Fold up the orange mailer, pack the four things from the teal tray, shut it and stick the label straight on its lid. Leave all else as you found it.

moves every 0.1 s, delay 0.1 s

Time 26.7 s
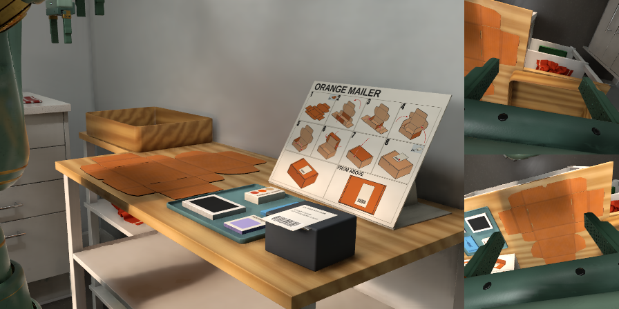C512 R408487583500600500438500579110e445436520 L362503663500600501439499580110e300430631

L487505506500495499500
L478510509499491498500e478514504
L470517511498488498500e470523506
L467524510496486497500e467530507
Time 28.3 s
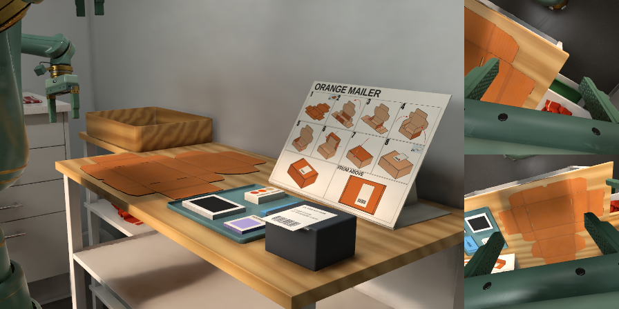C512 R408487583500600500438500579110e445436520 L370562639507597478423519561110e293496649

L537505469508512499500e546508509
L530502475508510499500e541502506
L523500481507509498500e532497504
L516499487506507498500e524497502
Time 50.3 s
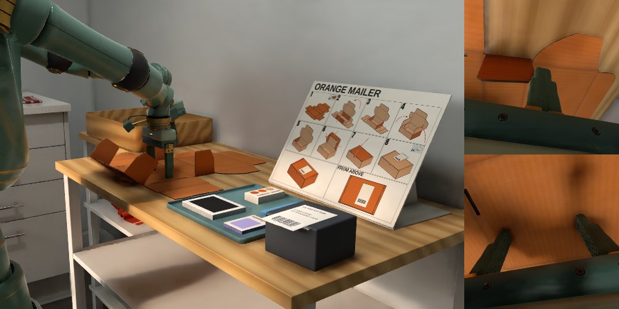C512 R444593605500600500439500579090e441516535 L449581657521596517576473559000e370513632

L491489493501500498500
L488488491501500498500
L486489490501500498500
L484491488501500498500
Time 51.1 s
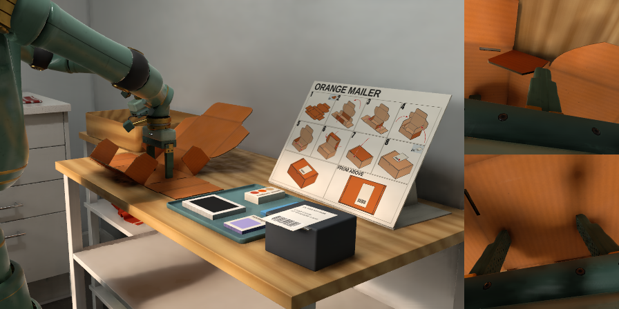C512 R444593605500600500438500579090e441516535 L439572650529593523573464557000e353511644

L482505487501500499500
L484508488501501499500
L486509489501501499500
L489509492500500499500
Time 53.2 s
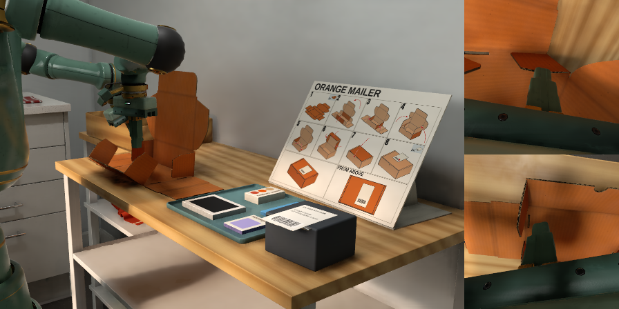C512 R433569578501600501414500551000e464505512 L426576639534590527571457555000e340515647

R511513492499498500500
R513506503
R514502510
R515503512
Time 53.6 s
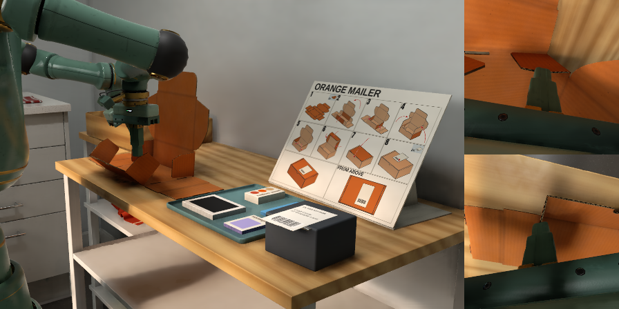C512 R437573573500600500411500546000e465507507 L426576639534590527571457555000e340515647

R515505512
R514506511
R513507510
R513508510 L500502500499500502515
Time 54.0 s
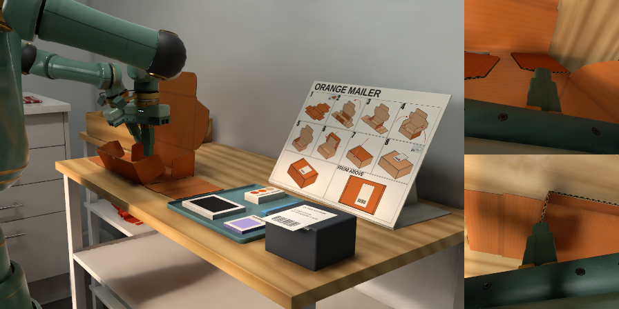C512 R442574578500600500411500546000e464508510 L426576639534590527571457555000e340515647

R512510510 L497503500495500507500
R511510509 L494505499491501512517
R506507505 L493504497490501513500
L493502496491500513516
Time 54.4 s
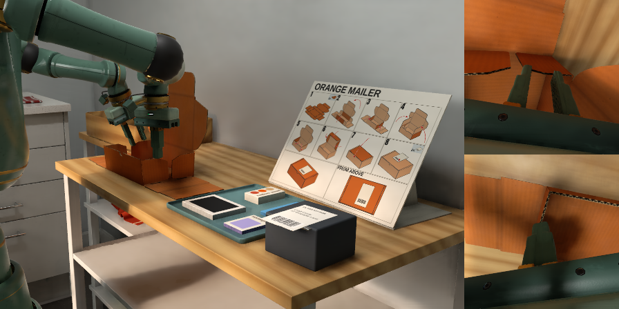C512 R448576583500600499411500546000e462509513 L424577638526595520575467558029e342514647

L492501494492500512500
L492501494492500512518
L491500494492500511500
L491503494492500511500
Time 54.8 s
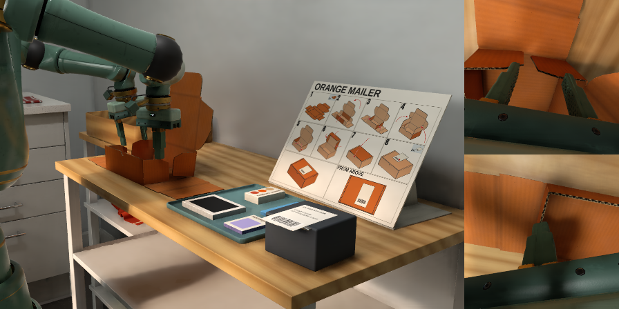C512 R448577583500600500411500546000e462509513 L422576636510599508579487561063e346511646

L494504496495500507500
R502501497501501500513 L498505497498500503500
R515492486502508502500 L500506498
R531484474502516503527 L501507499
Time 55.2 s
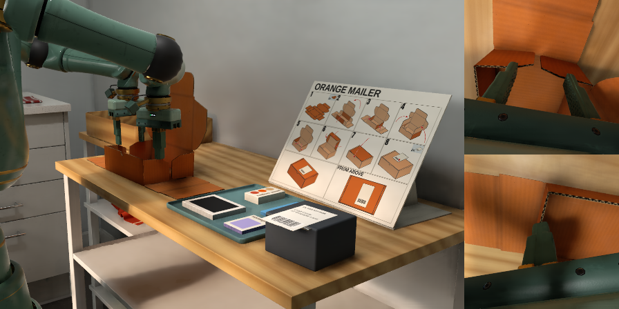C512 R448577583500600500411500546000e462509512 L419576635501600501579499561063e348510646

R542489466503519503500 L501507499
R545503464503519504513 L501507499500500501491
R542517464503520504500
R536525466503519503500 L501507500
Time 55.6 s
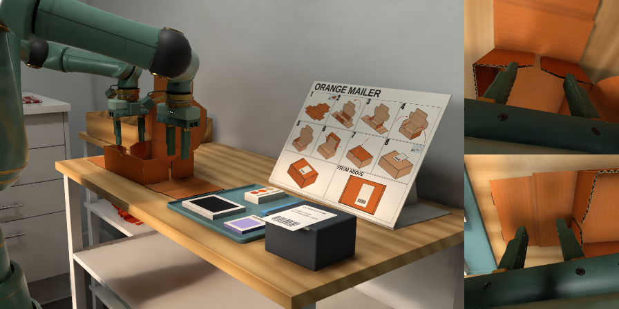C512 R464574570496600505426494567040e468507496 L419577634500600501579499561055e349510645

R521518478502512502500 L500507500
R508507492
hold
hold
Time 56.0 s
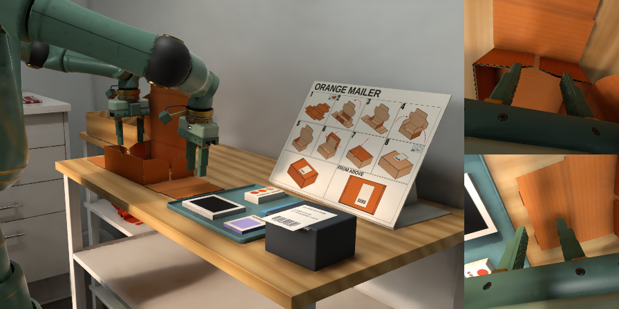C512 R474581561493599508439489579040e469510486 L420577634500600501579499561054e349511645

hold
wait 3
R500500502
hold
hold
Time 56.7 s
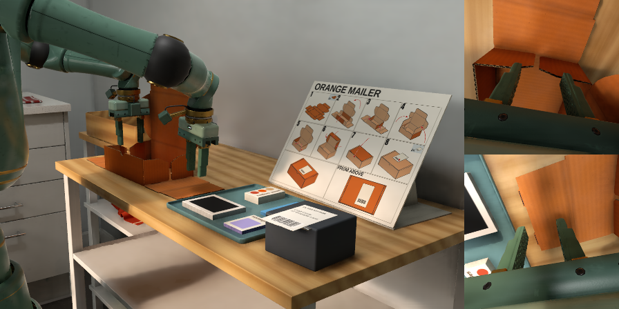C512 R474581561494599508439490579040e469510486 L420577634500600501579499561054e349511645

hold
R502518501500498500500
R504535501500497500500 L500506501
R504536501500497500500
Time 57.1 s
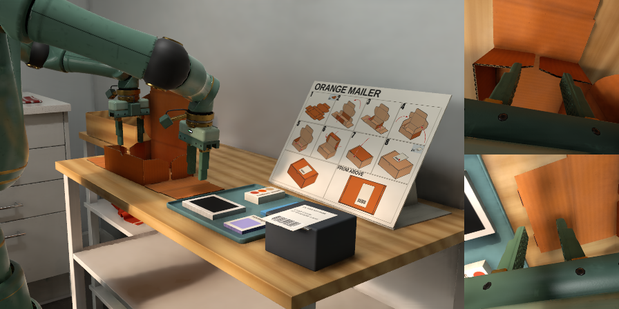C512 R474586561493599508438490578040e468511487 L420577634500600501579499561054e349511645

R503523501
R500512503
R497505504
R496504506
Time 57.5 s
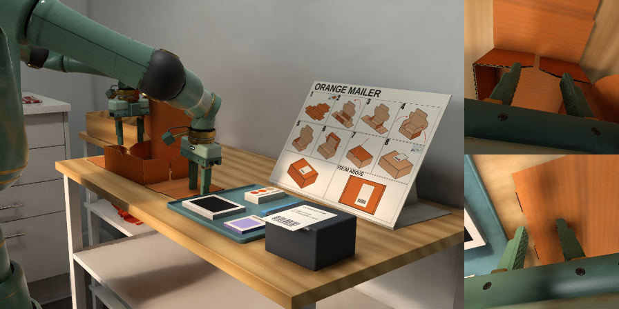C512 R475593562494600508437490577041e466516490 L420577634500600501579499561054e349511645

R495503507
R495500507
R496496505
R497490504
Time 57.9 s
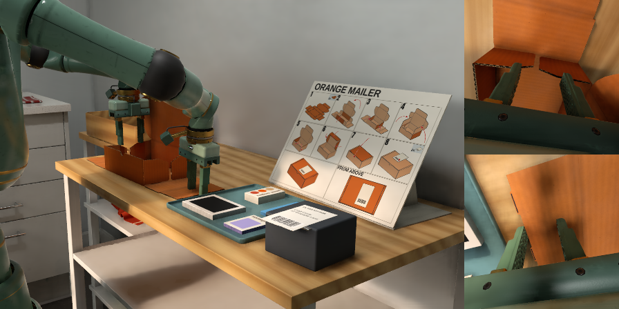C512 R474593563494600507437491577041e465516491 L420577634500600501579499561054e349511645

R496485506
R494482508
R492481510501499501500 L499506500
R491482512
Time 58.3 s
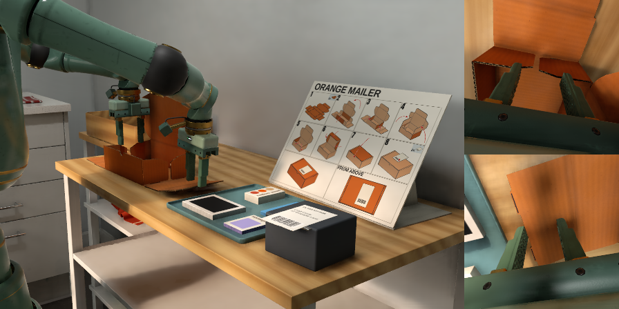C512 R473587564494600507436491577041e467514491 L420577634500600501579499561054e349511645

R489483514
R487485516
R487487516
R488491516
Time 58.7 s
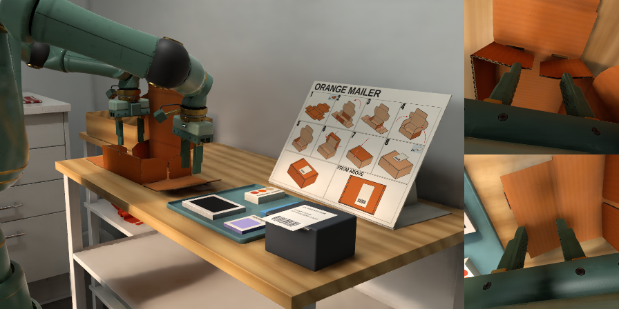C512 R469580569494600508436490576040e467511493 L420577634500600501579500561054e349511645

R492492510
R506491492499500499500
R520489474498500498491
R529497464497500498500
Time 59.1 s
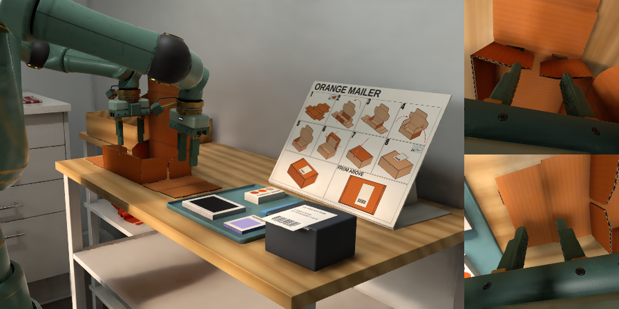C512 R469576569495600507436491576039e468509495 L420577634500600501579500561054e349511645

R528509464497500498469
R520526475497500498500
R512538486496500497500
R505538494
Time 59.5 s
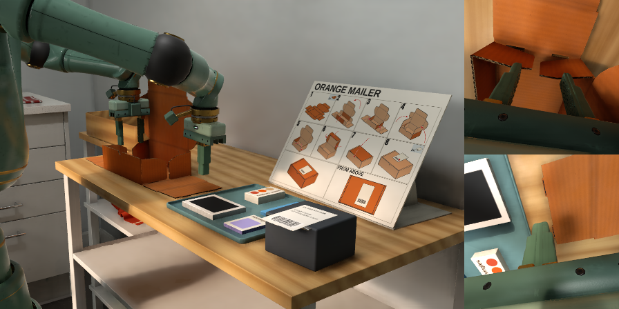C512 R479580558498600504436496576000e469509486 L420577634500600501579500561054e349511645

R501529498498500498500
R500516500
hold
hold
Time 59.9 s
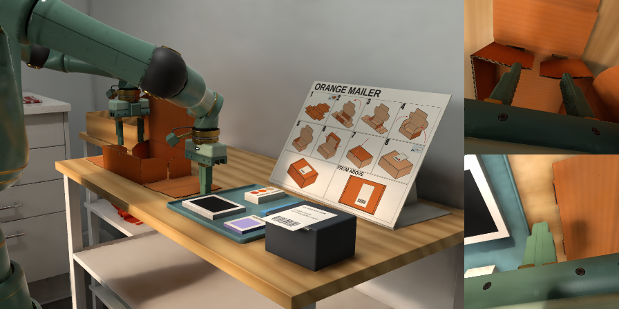C512 R480593556500600500436500577000e466515488 L420577634500600501579500561054e349511645

hold
R487481516504501504540
R477465529508501507500
R482472523506500505500
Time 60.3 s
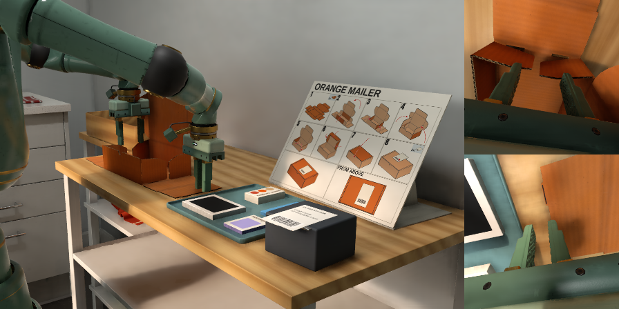C512 R478590558498600502436497577019e467514488 L420577634500600501579500561054e349511645

R492490509
R499499502
hold
hold
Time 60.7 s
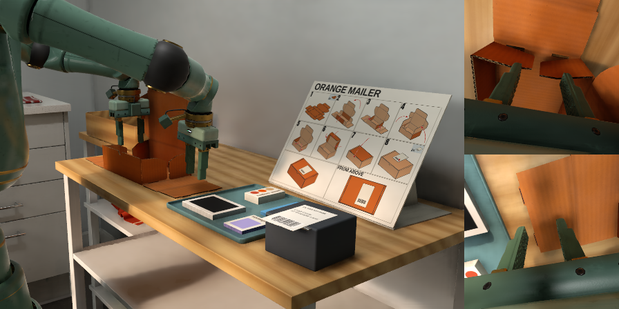C512 R474583564494600507436490576040e467512489 L420577634500600501579500561054e349511645

hold
R500514500
R500528500
R500528500
R500518500
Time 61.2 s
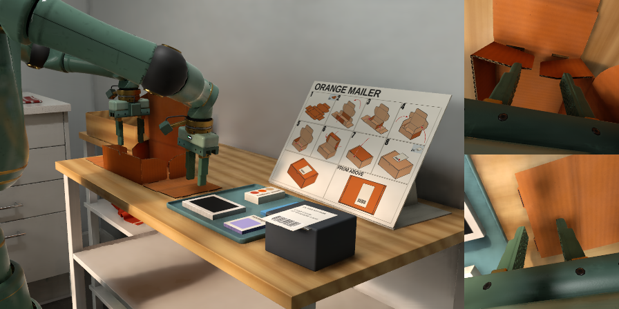C512 R473589564493600507436490577040e466515491 L420577634500600501579500561054e349511645

R498509502
R497503504
R496503506
R495502507
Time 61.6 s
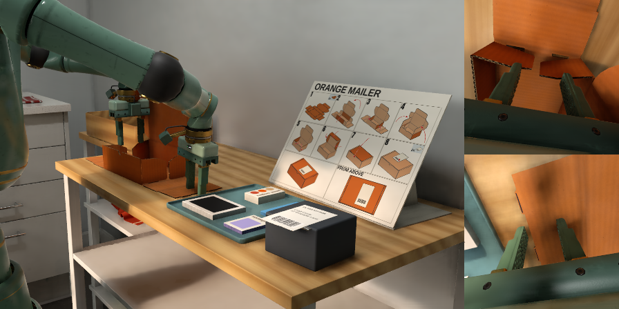C512 R473593564494600507436491577041e465517492 L420577634500600501579500561054e350511645

R495499507
R496495505
R497489505
R496485506
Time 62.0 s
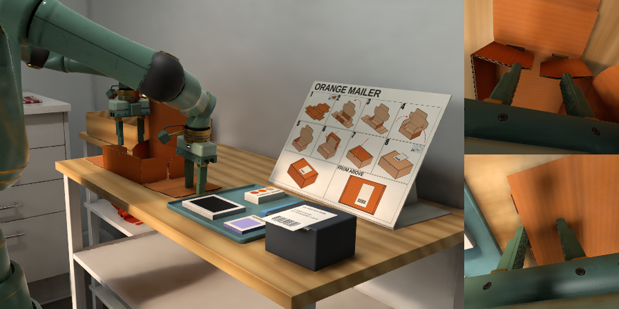C512 R473593565494600506436492577041e465517493 L420577634500600501579500561054e349511645

R494482508
R492480509
R490480512
R489483514
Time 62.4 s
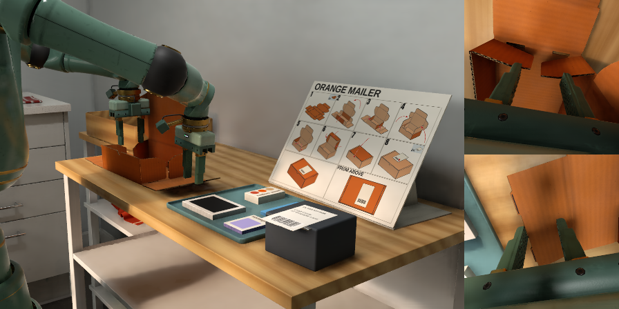C512 R471587566494600507436491577041e466514493 L420577634500600501579500561053e350511645

R488485516
R487488515
R487490515
R490492512
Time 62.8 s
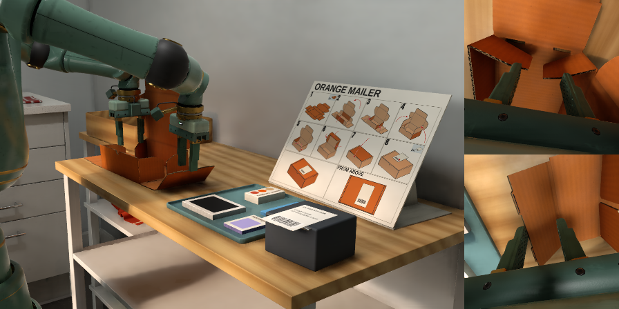C512 R467580572494600507436491577041e467511497 L420577634500600501579499561054e349511645

R503492495500500500500
R518491476499500499490
R529497464498500498500
R528508464497500498470
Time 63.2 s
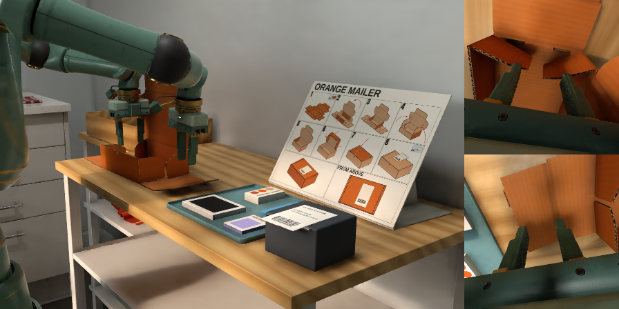C512 R469576570495600506436492577031e468509495 L420577634500600501579499561054e349511645

R521525474496500498500
R512537486497500498500
R504538494497500498500
R501530498498500498500
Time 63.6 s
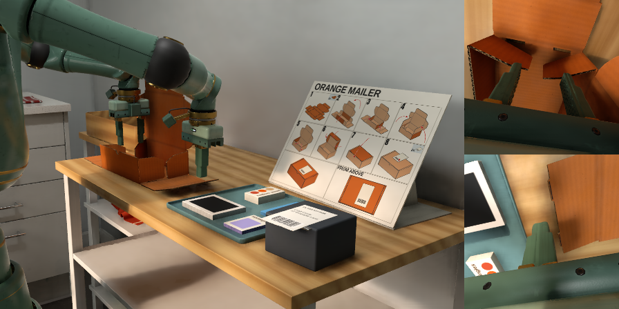C512 R478585559498600502436497577000e468512488 L420577634500600501579499561054e349511645

R500516500
R500505500
hold
hold
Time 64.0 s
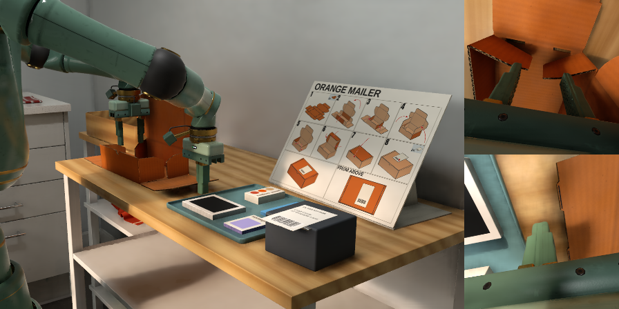C512 R478593558500600500436500577000e466516490 L420577634500600501579499561054e349511645

L497504502
L495503505499500500495
L493503508
L493505507
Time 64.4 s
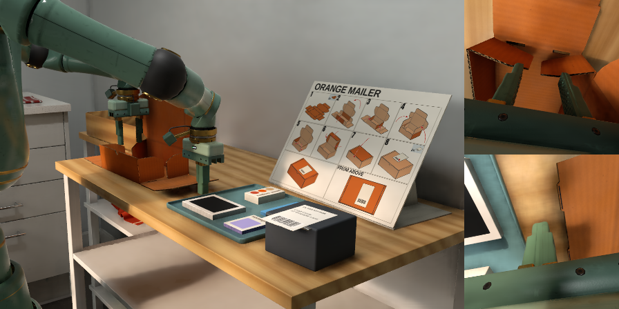C512 R478593558500600500436500577000e466516490 L419577635500600501579500561049e348510646

L495506506
L496507504
L497507503
hold
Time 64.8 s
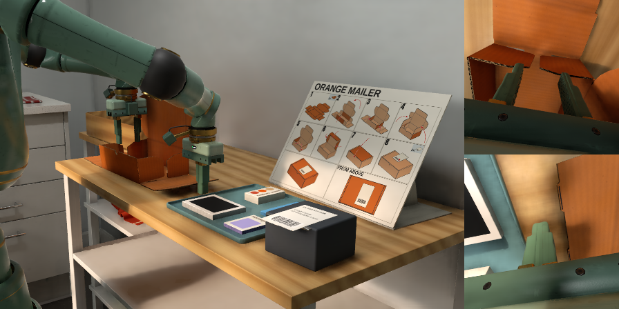C512 R478593558500600500436500577000e466516490 L417577637501600500579499561048e346510646

hold
hold
R494502508 L498508501501500500500
R489502515 L499508502502500499497
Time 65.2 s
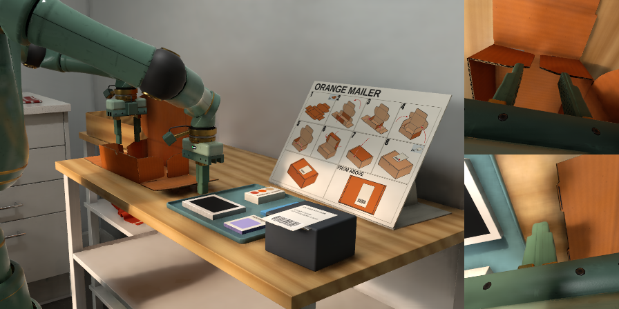C512 R478593558500600500436500577000e466516490 L417577637501600500579499561048e346510647

R489494515 L499508502502500498500
R492484511 L499508502502500497500
R492476511
R490472514500500500500
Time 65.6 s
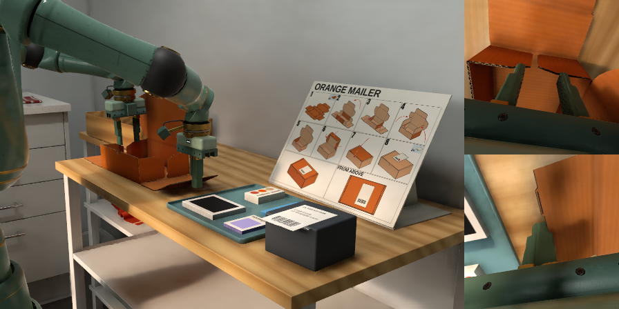C512 R474589563500600500436500577000e466515494 L417577638504600504579494561045e345511647

R488470517
R485469519 L499507500
R483469523502500497500
R481471527505499494500
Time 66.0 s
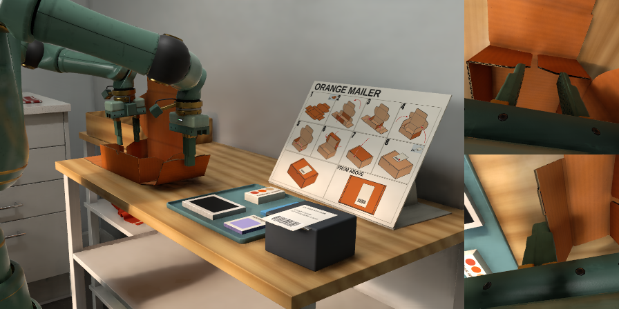C512 R468576570501600500436500577000e467510497 L417577638504600504579494561045e345511647

R480474530506500493500
R478479532506500493510
R479484532506500493506
R480490530506500493516
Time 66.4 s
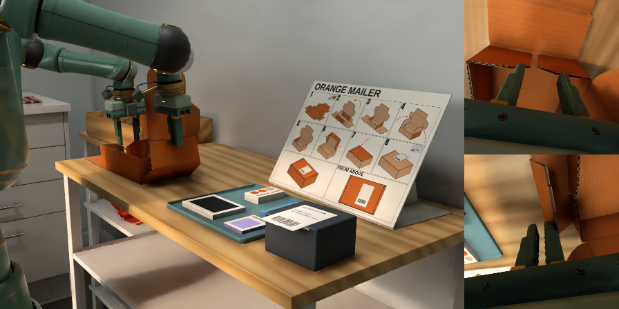C512 R461567580510599508436500577010e467505505 L417577638504600504579494561045e345511647

R484495526506500493500
R487501521506500492540
R490507516506499492500
R493512512505499493523
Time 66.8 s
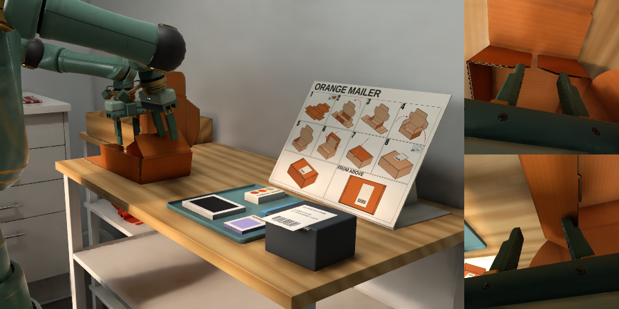C512 R453564591521596517436501577054e464505513 L417577638504600504579494561045e345511647

R498515507505500493500e496508502
R501517503506500493506
R503516501506500493500
R502515501505500493496
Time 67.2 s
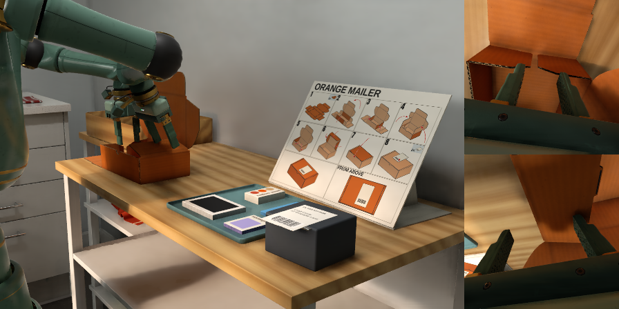C512 R451569595531592525436500577083e462508514 L417577638504600504579494561045e345511647

R501517502505499492500
R500520504505499492475
R497515508505500493500
R495510510504500493491
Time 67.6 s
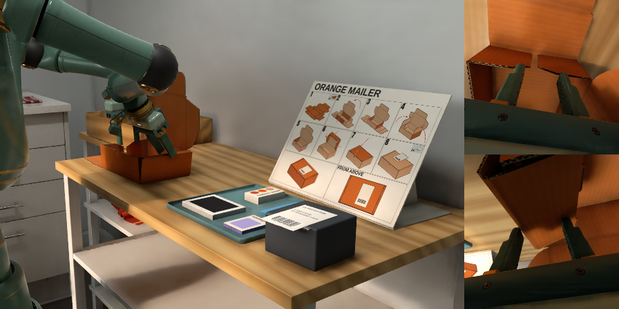C512 R451577596541584534436500577054e460514513 L417577638504600504579494561045e345511647

R497510507501499494500
R501512500498500496493
R503514497497500497500
R504513496496500497490
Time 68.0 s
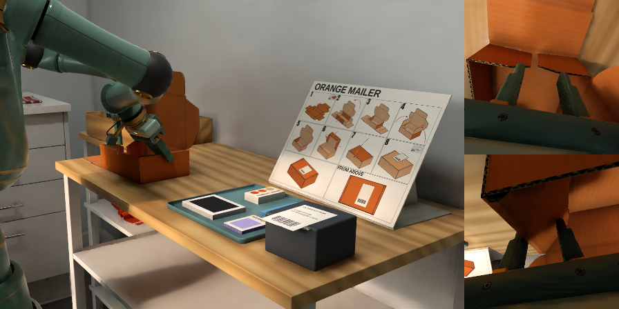C512 R450581598548580536436504577038e456518515 L417577638504600504579494561045e345511647

R505511495495500497493 L499507501
R504510495494500496495
R505508494494500496494
R506508493494500496493
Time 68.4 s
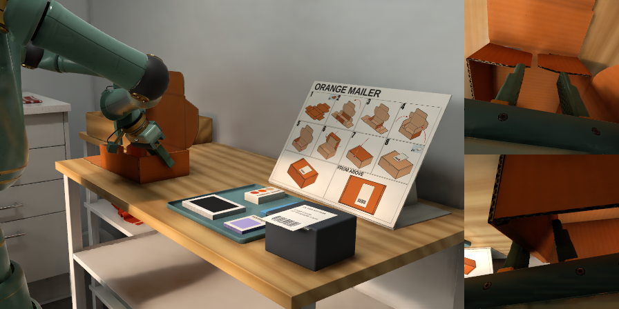C512 R451584597551580531436512576028e455520517 L417577638504600504579494561045e345511647

R508512491494501496500e498501504
R509516490494501497490
R509517490494502497490
R508517491494502498490
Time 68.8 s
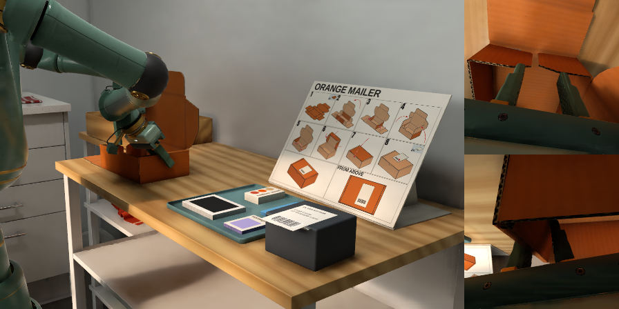C512 R452584596554579530435515575023e455519518 L417577638505600504579494561045e345511647

R507516493495502499490
hold
R504509496496501499494
hold
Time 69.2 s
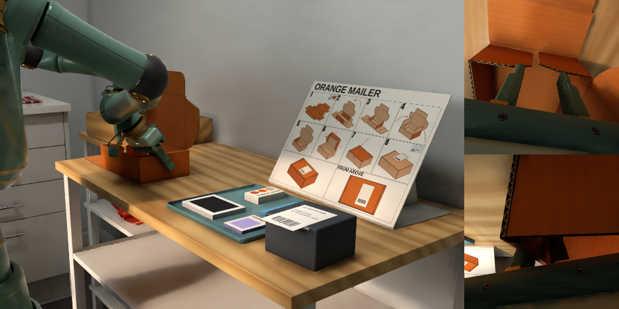C512 R453586595554579529436516575017e454520517 L417577638504600504579494561045e345511647

hold
hold
R504511496496502498509
R504513496
R505515496496502498509
